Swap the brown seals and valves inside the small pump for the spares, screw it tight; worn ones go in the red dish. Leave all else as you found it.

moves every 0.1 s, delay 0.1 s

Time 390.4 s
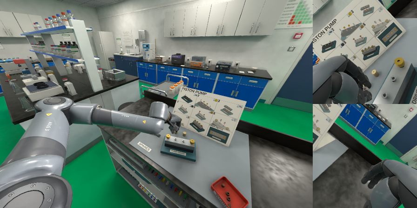C531 R638588286499600500560500580056t517511624i527583625m506583624r484583621e608519182 L527609353504600505431506428000t516461623i525440625m506447623r487458557e417551322

L502511497
L499508500
hold
Lt503489496i499510496m500501500r500499500
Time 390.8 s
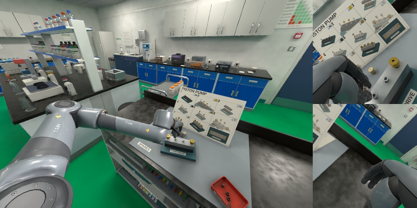C531 R638589286499600500560500580056t517511624i527583625m506583624r484583621e608519182 L529613351504600506437507423000t516461623i525440625m506447623r487458557e420555323

hold
hold
L499499499500499499500
L499498497
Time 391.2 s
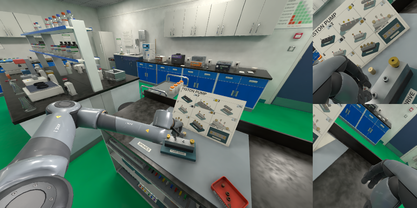C531 R638589286499600500560500580056t517511624i527583625m506583624r484583621e607519182 L529613351504600506436507423000t516461623i525440625m506447623r486457557e420555323

L500497496
L501497496
hold
hold
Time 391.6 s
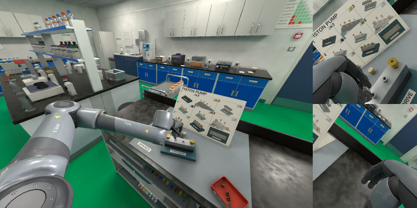C531 R638589286499600500560500580056t517511624i527583625m506583624r484583621e608519182 L529612350504600506437507423000t516461623i525440625m506447623r486457557e420555323

hold
L499502500m500499500
L499504499499501500500
L500505499
L500506500
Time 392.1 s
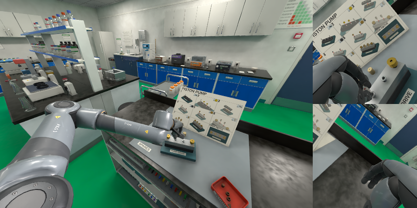C531 R638589286499600500560500580056t517511624i527583625m506583624r484583621e608519182 L529613349504600505437507423000t516460623i525440625m506447623r486457557e419555323

L500506500
L500505500
L500504499
L500504499
